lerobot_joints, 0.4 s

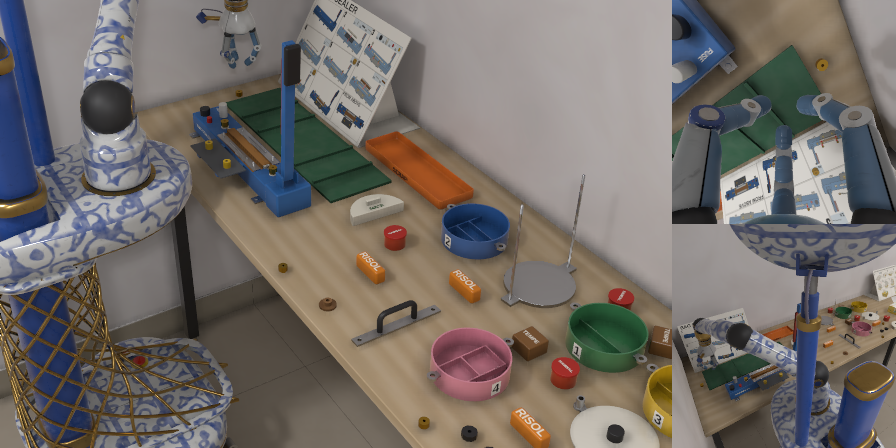R joints -62 51 -49 75 43 69 -15, 518 336 147, 0 7 -100, 90 43 3, 30, tips 0 -23 146, 20 12 147, -20 11 147. Torso joints 530. Base. Camera -445 -1762 1245, 42 70 -58, 86 -52 0
{"j1.pos": -62.2, "j2.pos": 51.4, "j3.pos": -48.6, "j4.pos": 75.3, "j5.pos": 42.5, "j6.pos": 69.1, "j7.pos": -15.2, "grip.pos": 21, "thumb_x.pos": 0.0, "thumb_y.pos": -22.8, "thumb_z.pos": 146.3, "index_x.pos": 19.7, "index_y.pos": 11.6, "index_z.pos": 146.8, "middle_x.pos": -19.8, "middle_y.pos": 11.2, "middle_z.pos": 146.7, "t1.pos": 529.9, "forward.pos": 0.0, "left.pos": 0.0, "turn_left.pos": 0.0}

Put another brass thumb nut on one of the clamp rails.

{"j1.pos": -56.9, "j2.pos": 61.7, "j3.pos": -43.3, "j4.pos": 60.9, "j5.pos": 46.7, "j6.pos": 68.6, "j7.pos": -14.0, "grip.pos": 21, "thumb_x.pos": 0.0, "thumb_y.pos": -23.2, "thumb_z.pos": 146.7, "index_x.pos": 19.7, "index_y.pos": 11.2, "index_z.pos": 147.1, "middle_x.pos": -20.1, "middle_y.pos": 11.4, "middle_z.pos": 146.8, "t1.pos": 530.6, "forward.pos": 0.0, "left.pos": 0.1, "turn_left.pos": 0.0}
